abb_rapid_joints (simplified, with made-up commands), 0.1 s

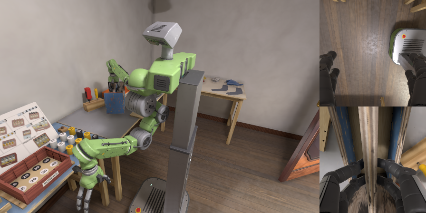R joints 16 42 41 34 117 141 76, 655 -395 1017, 8 -15 -99, 87 50 -1, 11, tips 19 -16 145, 18 11 146, -18 10 146, -18 -16 146. L joints 72 -51 92 78 105 165 123, 174 472 924, 0 0 -100, 0 -100 0, 126, tips 18 74 147, 18 -74 147, -18 -74 147, -18 74 147. Torso joints 687. Base. Camera -224 813 1620, 29 -84 -47, -93 -35 5
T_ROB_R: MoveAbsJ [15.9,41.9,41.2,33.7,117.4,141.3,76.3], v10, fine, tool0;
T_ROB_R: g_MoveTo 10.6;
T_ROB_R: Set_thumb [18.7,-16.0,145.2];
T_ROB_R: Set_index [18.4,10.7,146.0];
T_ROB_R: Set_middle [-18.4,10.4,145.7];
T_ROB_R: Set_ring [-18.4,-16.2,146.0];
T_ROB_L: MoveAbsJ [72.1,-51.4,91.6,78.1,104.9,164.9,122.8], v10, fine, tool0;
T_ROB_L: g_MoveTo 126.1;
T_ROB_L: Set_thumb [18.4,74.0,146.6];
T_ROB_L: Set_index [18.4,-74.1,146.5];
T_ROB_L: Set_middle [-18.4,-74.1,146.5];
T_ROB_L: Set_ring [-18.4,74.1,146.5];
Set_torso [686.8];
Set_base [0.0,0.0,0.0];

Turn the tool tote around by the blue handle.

T_ROB_R: MoveAbsJ [16.5,41.0,38.4,36.3,119.8,138.1,77.9], v150, fine, tool0;
T_ROB_R: g_MoveTo 0.0;
T_ROB_R: Set_thumb [18.4,20.4,121.7];
T_ROB_R: Set_index [18.4,-37.3,103.1];
T_ROB_R: Set_middle [-18.4,-38.6,102.8];
T_ROB_R: Set_ring [-18.4,34.8,105.0];
T_ROB_L: MoveAbsJ [72.3,-51.1,91.3,78.0,105.1,164.8,122.7], v20, fine, tool0;
Set_base [-0.1,-0.2,0.0];
